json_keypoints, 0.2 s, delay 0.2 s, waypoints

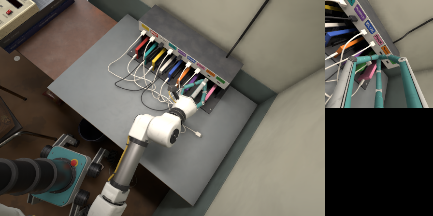R 568 -558 150, 90 -28 -34, -13 -91 39, 0, tips 0 -7 199, 4 2 199, -6 3 200. Base. Camera 180 -464 841, 32 3 -95, 33 -94 8
{"arm": {"points": [460.3, -524.3, 191.5, 569.2, -548.5, 146.2, 566.6, -566.7, 154.1], "thumb": [0.0, -7.0, 199.4], "index": [3.6, 2.4, 198.8], "middle": [-5.9, 2.9, 199.7]}, "base": [0.0, 0.0, 0.000]}

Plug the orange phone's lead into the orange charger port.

{"arm": {"points": [451.3, -530.7, 175.6, 565.4, -545.0, 136.9, 558.5, -578.8, 145.3], "thumb": [0.0, -14.2, 199.4], "index": [12.2, 7.4, 199.7], "middle": [-12.1, 7.0, 199.6]}, "base": [0.1, -0.6, 0.000]}
